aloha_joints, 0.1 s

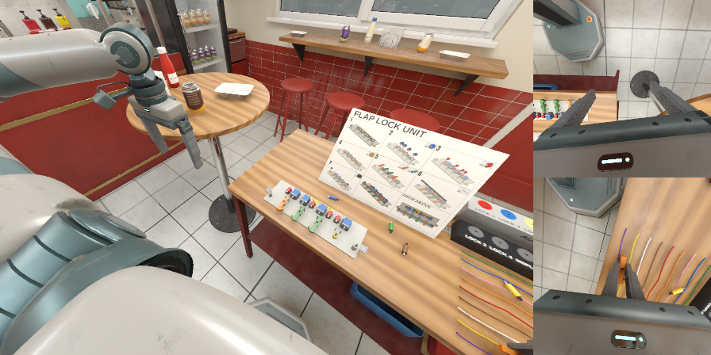R joints 98 91 -111 137 -99 82 -43, 349 -446 46, 0 0 -100, 100 1 0, 15. L joints 12 101 4 134 109 -94 44, 347 448 231, 0 0 -100, 0 100 0, 128. Torso joints 711. Base. Camera 121 37 575, 59 32 -74, 48 -88 0
[0.214, 1.765, 0.070, 2.342, 1.908, -1.639, 0.770, 1.00, 1.716, 1.580, -1.929, 2.394, -1.732, 1.425, -0.757, 0.11, 0.711, 0.000, 0.000, 0.000]

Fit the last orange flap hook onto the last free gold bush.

[0.206, 1.768, 0.075, 2.339, 1.909, -1.637, 0.767, 1.00, 1.757, 1.393, -1.910, 2.425, -1.670, 1.443, -0.279, 0.00, 0.710, 0.000, 0.000, 0.000]
